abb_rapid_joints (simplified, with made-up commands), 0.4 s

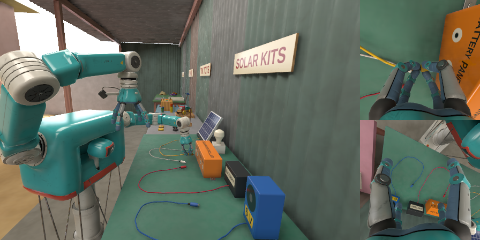R joints 131 49 -81 95 135 -98 -13, 333 -81 381, 0 0 -100, 0 100 0, 126, tips 0 -73 123, 72 0 123, 0 72 123, -72 0 123. L joints 25 79 -21 111 -104 89 97, 413 465 57, 16 6 -99, 40 91 12, 11, tips 0 14 122, 9 0 122, 0 -10 122, -16 0 123. Torso joints 535. Base. Camera 705 -660 545, -29 93 -22, 95 30 2
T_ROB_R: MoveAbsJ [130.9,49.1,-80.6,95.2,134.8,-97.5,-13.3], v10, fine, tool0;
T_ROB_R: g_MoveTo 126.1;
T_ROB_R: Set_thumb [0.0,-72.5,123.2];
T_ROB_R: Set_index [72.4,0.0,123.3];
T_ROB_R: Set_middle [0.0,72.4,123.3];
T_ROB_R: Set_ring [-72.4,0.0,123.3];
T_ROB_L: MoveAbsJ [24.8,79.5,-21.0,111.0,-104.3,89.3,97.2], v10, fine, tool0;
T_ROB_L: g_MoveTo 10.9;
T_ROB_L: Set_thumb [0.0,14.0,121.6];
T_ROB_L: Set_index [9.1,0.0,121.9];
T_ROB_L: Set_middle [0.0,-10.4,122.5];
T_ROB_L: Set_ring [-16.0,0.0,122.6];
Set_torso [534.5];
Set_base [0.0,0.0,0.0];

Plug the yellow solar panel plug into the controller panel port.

T_ROB_R: MoveAbsJ [130.9,49.0,-80.7,95.1,134.8,-97.6,-13.4], v10, fine, tool0;
T_ROB_L: MoveAbsJ [28.4,77.1,-22.9,105.9,-105.5,90.2,94.3], v60, fine, tool0;
T_ROB_L: g_MoveTo 0.0;
T_ROB_L: Set_thumb [0.0,-7.5,107.9];
T_ROB_L: Set_index [-20.9,0.0,97.9];
T_ROB_L: Set_middle [0.0,20.7,97.5];
T_ROB_L: Set_ring [15.4,0.0,98.8];
Set_base [-0.2,0.0,0.0];
